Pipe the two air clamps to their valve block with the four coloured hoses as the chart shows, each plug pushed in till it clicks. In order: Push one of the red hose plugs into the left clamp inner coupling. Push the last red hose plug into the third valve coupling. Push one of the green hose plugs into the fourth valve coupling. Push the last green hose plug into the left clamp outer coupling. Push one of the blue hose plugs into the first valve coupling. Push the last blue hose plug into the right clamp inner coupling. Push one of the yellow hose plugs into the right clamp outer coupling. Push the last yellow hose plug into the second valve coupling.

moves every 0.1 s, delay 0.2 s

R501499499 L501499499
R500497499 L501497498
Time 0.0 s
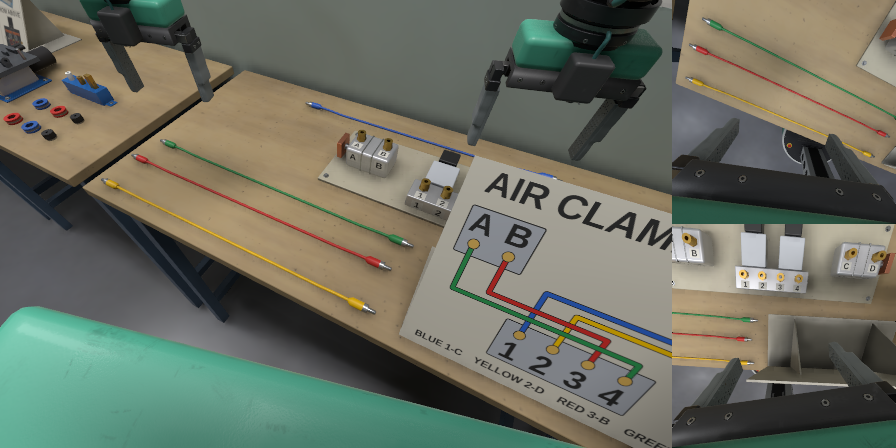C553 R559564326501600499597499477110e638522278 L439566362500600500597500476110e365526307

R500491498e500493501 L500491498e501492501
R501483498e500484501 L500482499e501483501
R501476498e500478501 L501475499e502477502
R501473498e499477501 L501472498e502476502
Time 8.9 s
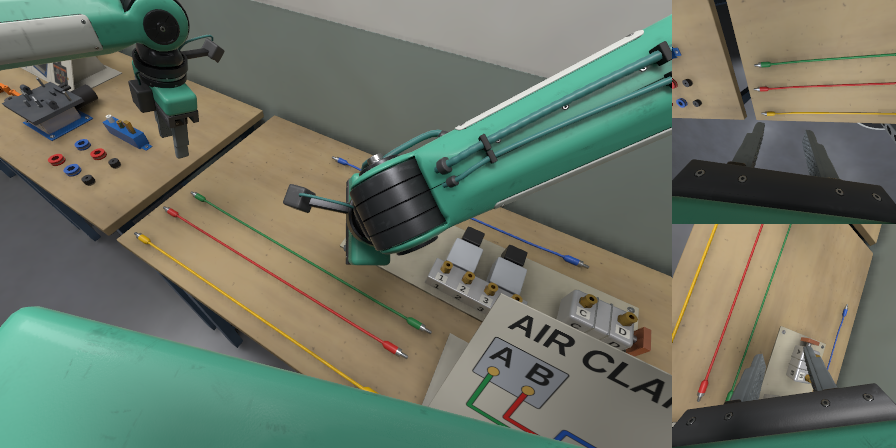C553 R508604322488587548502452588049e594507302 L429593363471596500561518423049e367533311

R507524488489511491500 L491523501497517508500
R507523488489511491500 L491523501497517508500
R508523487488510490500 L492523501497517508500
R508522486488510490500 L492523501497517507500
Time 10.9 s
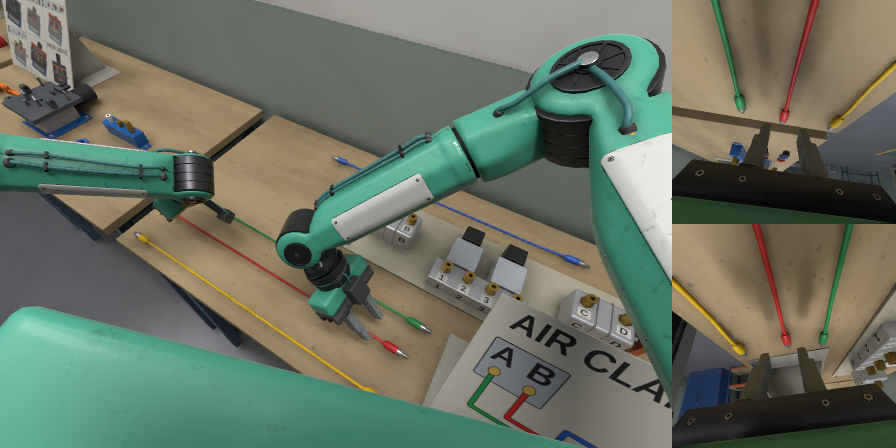C553 R519641296553577465555500584034e565544319 L409641368446577535445500416034e365554312

hold
hold
L500498498
L501497498
hold
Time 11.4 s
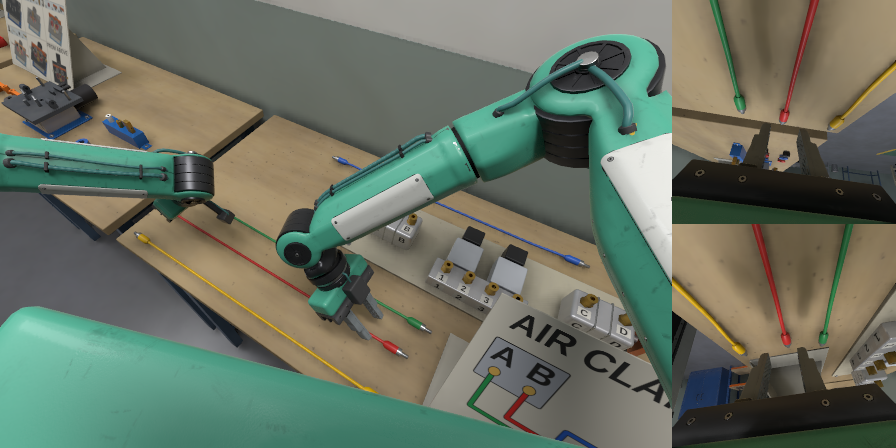C553 R519640296554577465555500584034e565544319 L409641368446577535445500416034e365554312

hold
hold
R506505496 L496504501
R512511493500499500500 L491510504
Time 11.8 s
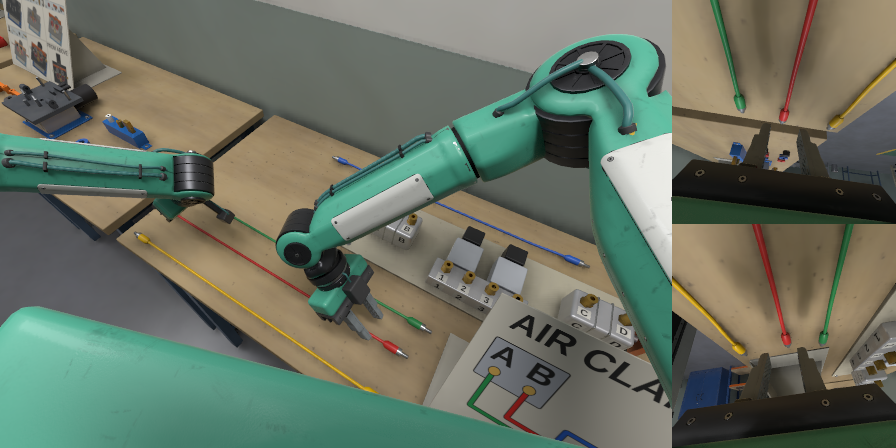C553 R519640296553577465555500584034e565544319 L409640368446577535445500416034e365554312

R518519489 L485518508
R522523487500499500500e514520501 L481522511e498515497
R520523489e518526500 L482521510e498512497
R515519491e514522501 L487518507e500508500
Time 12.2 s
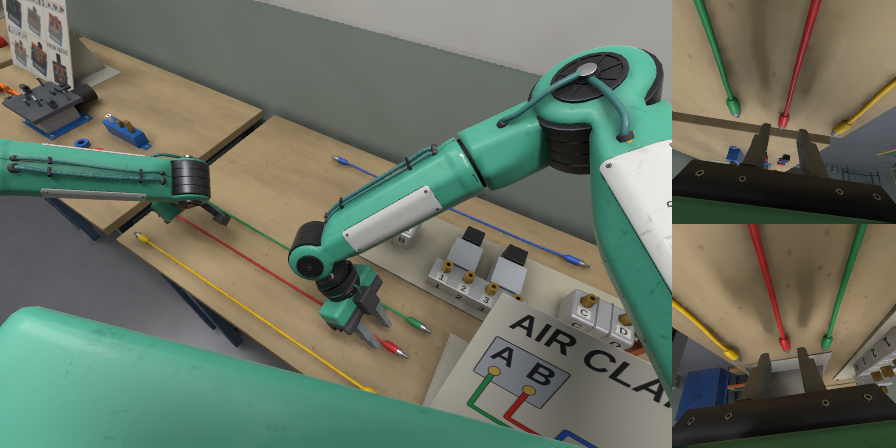C553 R524647293554577465554500584034e568547319 L405646371446577535445500416034e364555312

R510513493e507514500 L493511505501500500500e502506502
R506507496 L496506502
R502502497 L498502500
hold
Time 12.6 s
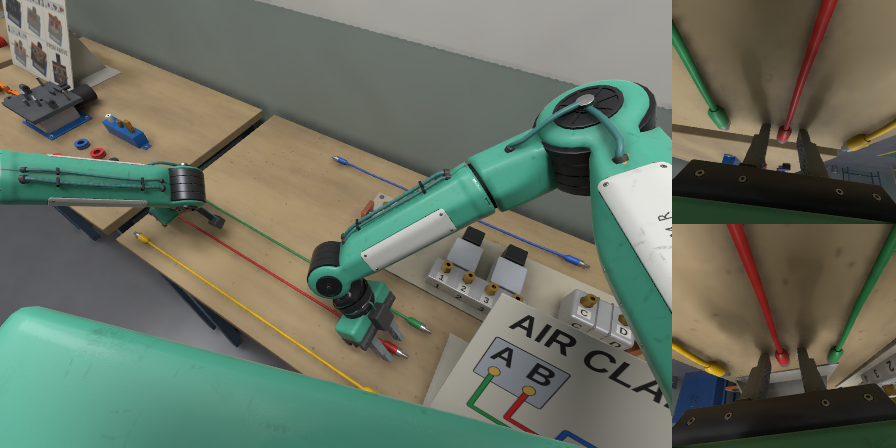C553 R530654290554577465554500584034e573555319 L399653374446577535446500416034e364560311

R502502498 L498502500
hold
R502502498500500500466 L498502500500500500466
hold
hold
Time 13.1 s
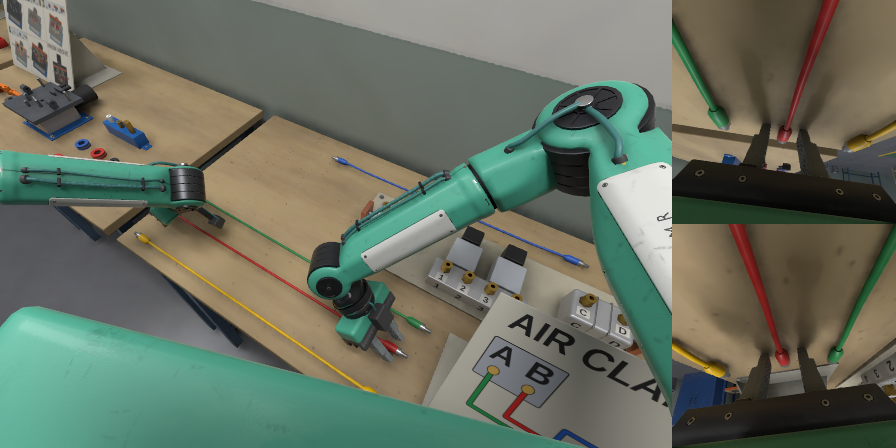C553 R530654291554577466553500585034e573555319 L399654375446577535446500416034e364560312

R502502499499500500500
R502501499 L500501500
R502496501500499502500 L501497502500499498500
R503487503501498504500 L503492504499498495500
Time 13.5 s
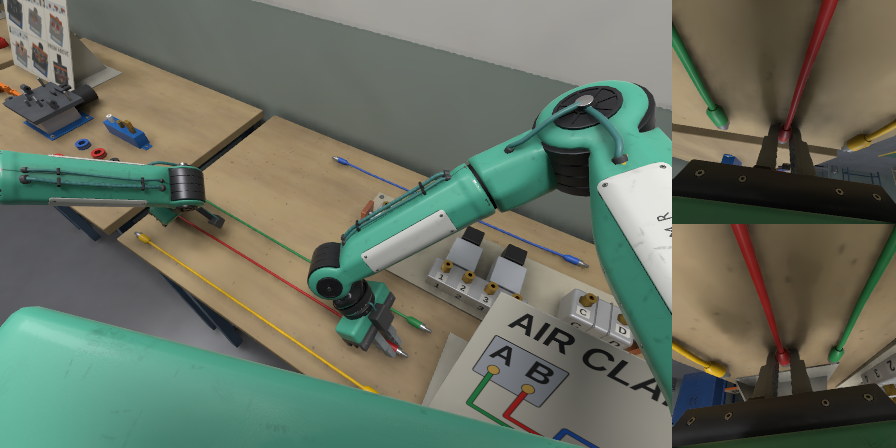C553 R530654291554577466553500585015e573555320 L399654375446577535446500416015e364560312

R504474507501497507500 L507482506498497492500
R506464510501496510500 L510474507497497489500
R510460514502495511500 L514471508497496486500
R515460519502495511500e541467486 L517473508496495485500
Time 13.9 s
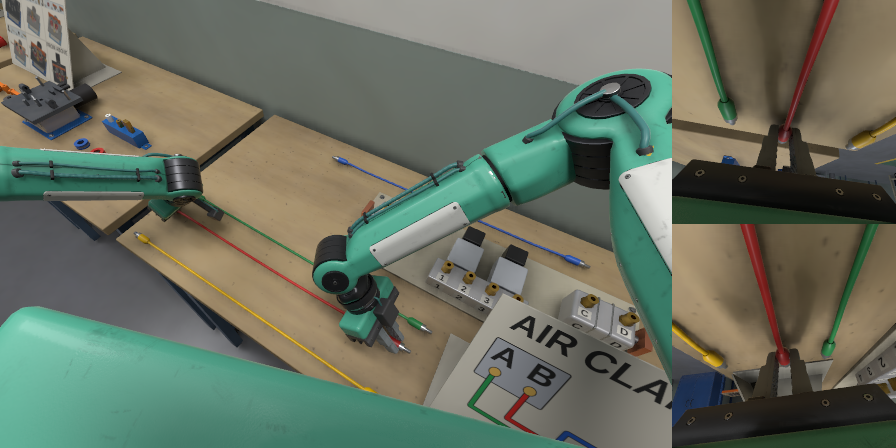C554 R531648292551580468551502586015e579550318 L401650376451581532448502415015e363559309

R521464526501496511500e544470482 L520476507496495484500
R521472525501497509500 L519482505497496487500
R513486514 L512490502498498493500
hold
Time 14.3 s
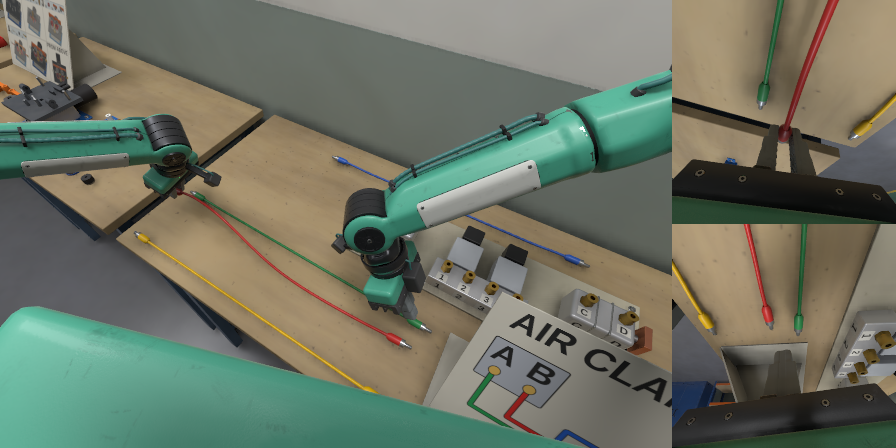C553 R536632301538588473544508589000e596536312 L407639380467591524455508411015e361555307

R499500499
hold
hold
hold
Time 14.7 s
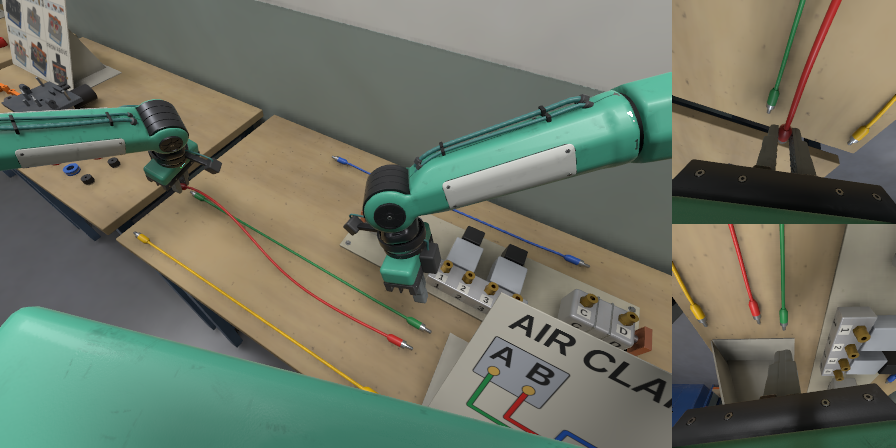C553 R539629304535590474542510590000e601534310 L410637381473594522457509410015e360555307

R498503496500500498510
R493507493500501495520
R484515488499502490500
R478523484498502486513
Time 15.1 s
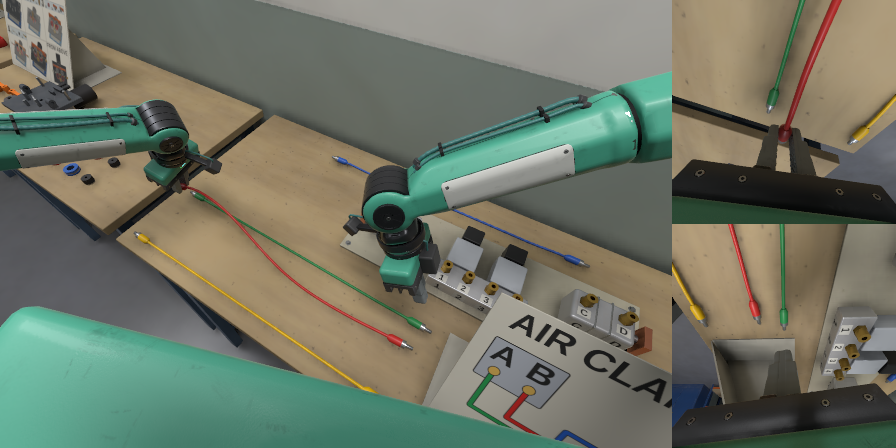C553 R539629304536589474543509590004e600534310 L410637381473594522457509410015e360555307

R478528482498502485500
R482530482499502487500
R494531486500501492500
R505530490500501497500e488521503
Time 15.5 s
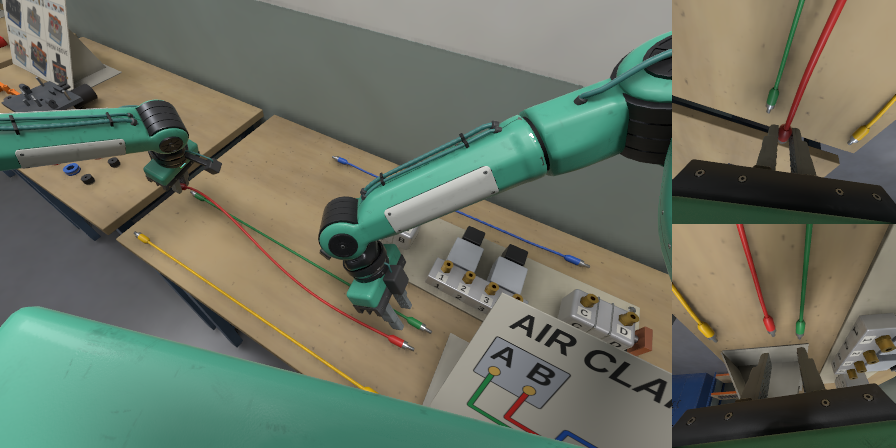C553 R531638299551581471546503589033e581542317 L410637381473594522457509410015e361555307

R511524493e499513501 Le500501502
R510518493e501511500
R507512495
R504505497
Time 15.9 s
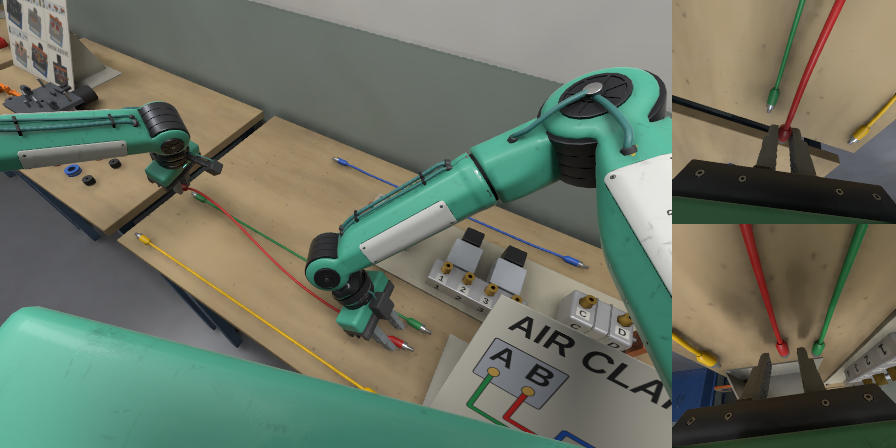C553 R531651294557576469548500588033e573552319 L410638381473594522457509410015e361555307

R502502498
hold
hold
R502501498500500500467
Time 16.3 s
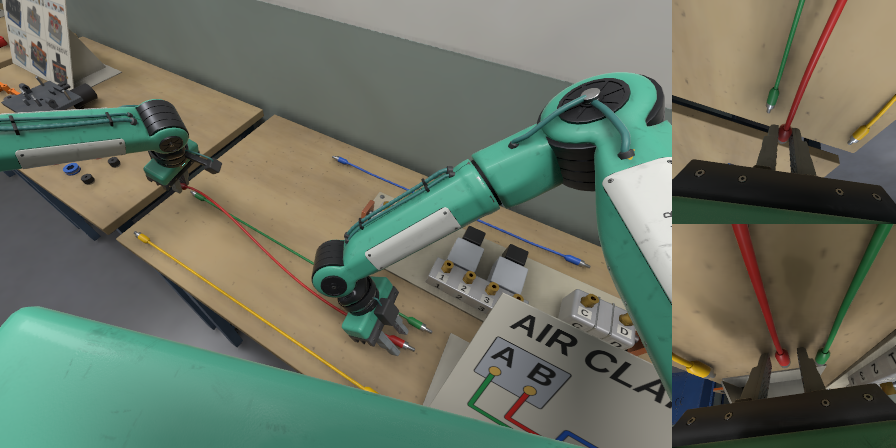C553 R533653293557577470548500588033e574553319 L410637381473594522457509410015e361555307

hold
hold
hold
R503499501500499502500
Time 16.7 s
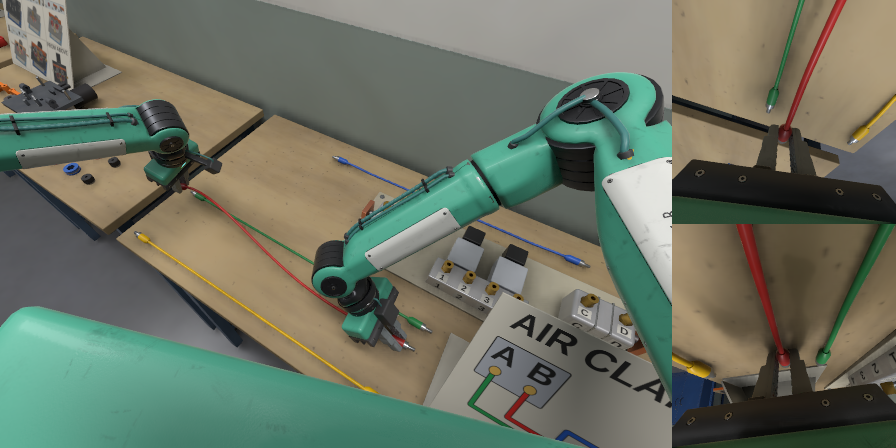C553 R533653293557577470548499588015e574553319 L410637381473594522457509410015e361555307

R505494505500499503500
R508485512501498505500
R511477519501497508500
R515472522501496511500 L502498498
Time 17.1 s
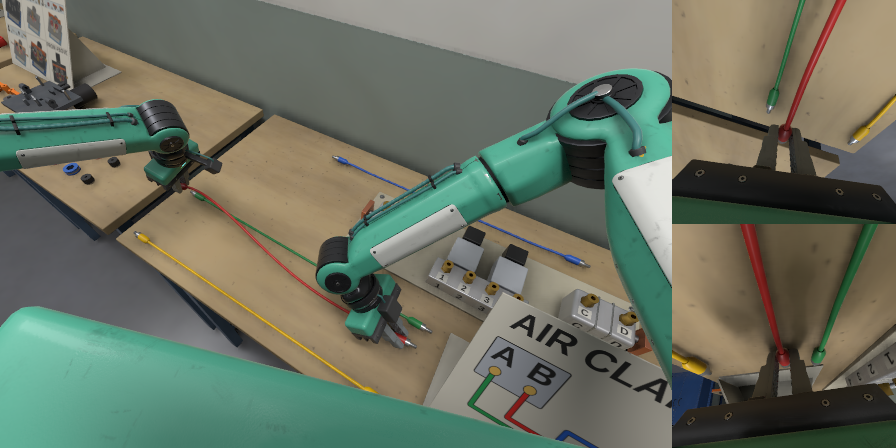C553 R534652295555578470547501588015e576552319 L410637381473594522457509410015e361555307

R519470523502496512500 L505498496
R522472521502495514500e548474482 L509497494
R526475518502494516500 L512496493
R529477516502493517500 L520493494499498496500
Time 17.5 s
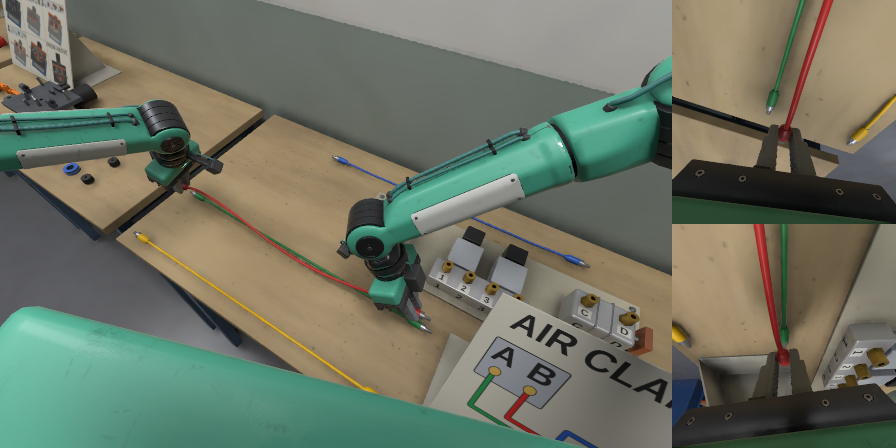C553 R540640305543587475541506591015e591542315 L411637380473594522457509410015e361555307

R531479514502493517500 L532488496498496490500
R531481512502493517500 L540483497497496486500
R531482509503494517500 L543483497496496485500
R531484503502495515500e551499455 L545485495496496485500e509495514
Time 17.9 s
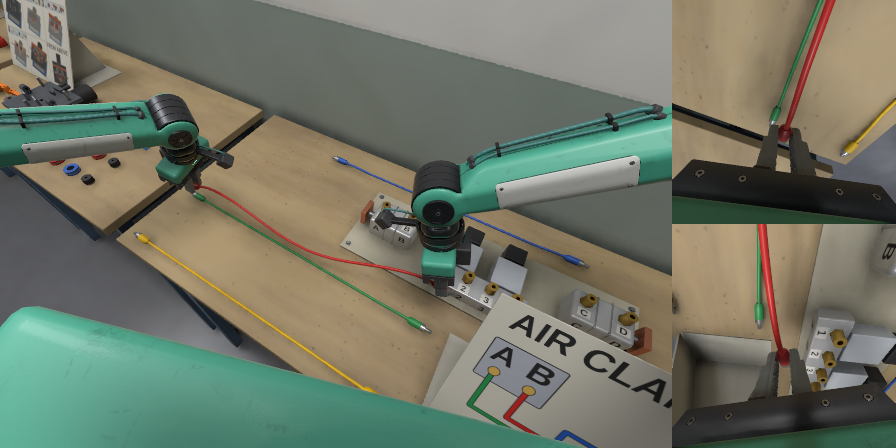C553 R552631311522596480529513595015e616534302 L421634378481596519461511409015e362555309

R531487496502495513500e544502455 L547488491497496487500e512495515
R531490490502495512500e540505454 L549489489497497489500e515497515
R531492487501496511500e537508453 L550491487497497490500e516500517
R531493485501496510500e533509452 L551491486498497490500e518501517
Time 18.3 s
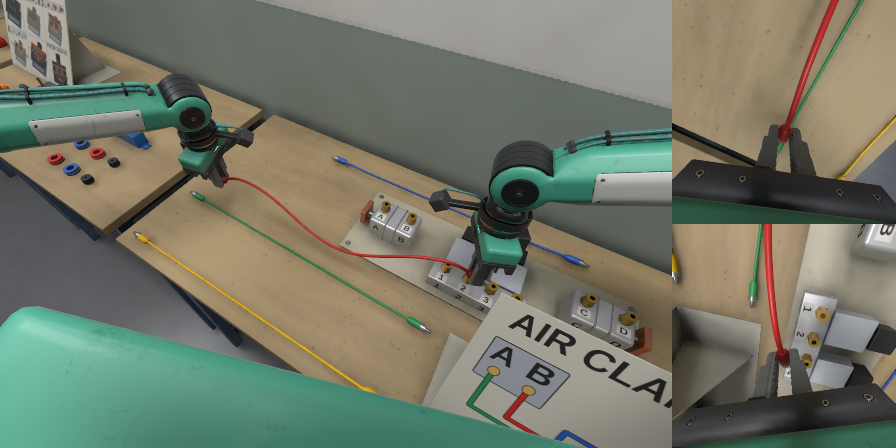C553 R565625312502599484518515597015e638534283 L440628376499599514469513406015e365553314

R531493485501496510500e529511450 L551492486498497490500e517501519
R531493485501496510500e526512449 L551492486498497490500
R531493485501496510500e522512449 L550491486498497490500
R529493486501496510500 L551491486497497490500
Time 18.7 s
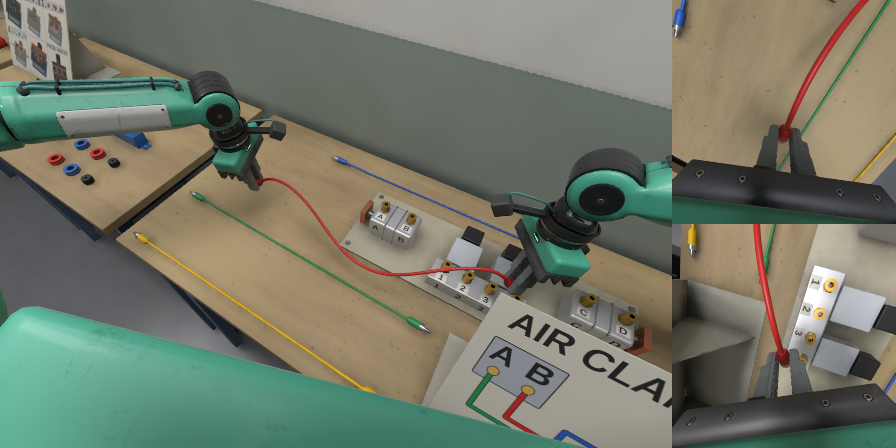C553 R578622306487598485510516598015e652538261 L462625370513599510475513404015e372553321

R528493487501496510500 L550492486497497490500
R523495493501496510500 L550493487498497490500
R515497502501496511500 L550494488498497489500
R505500511501496511500 L550493489497497488500e524505516
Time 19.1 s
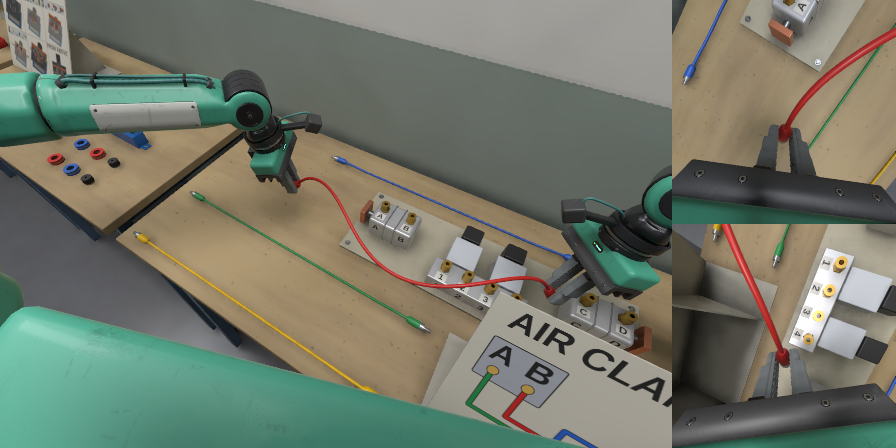C553 R590620301473595486501515599015e660543240 L483621365526596507481512403015e380554328

R498501519502496512500 L549494489497497487500e523506514
R495502523502495512500 L549494489497496487500e525508514
R494502524502495512500 L549494489497496487500e525512513
R494503523501496512500 L549495489497496487500e524513512
